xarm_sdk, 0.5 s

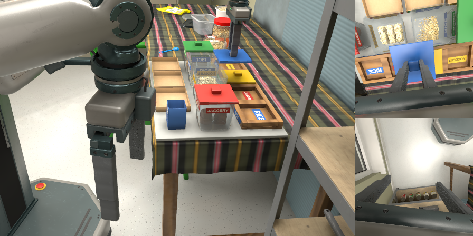R 547 -442 245, 0 0 -100, 0 100 0, 128. L 697 372 176, 1 1 -100, -27 96 0, 29. Base. Camera 682 -825 607, -12 84 -52, 98 17 4
right.set_servo_cartesian([547.0, -441.9, 245.1, 179.9, -0.1, -180.0])
right.set_gripper_position(850)
left.set_servo_cartesian([697.0, 371.5, 176.4, 179.8, 0.5, -164.4])
left.set_gripper_position(193)
base.move(0.0, 0.0, 0.0)

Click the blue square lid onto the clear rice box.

right.set_servo_cartesian([547.1, -441.3, 245.4, 179.9, -0.1, -180.0])
left.set_servo_cartesian([634.3, 419.8, 175.8, 179.7, -0.1, -164.4])
left.set_gripper_position(162)
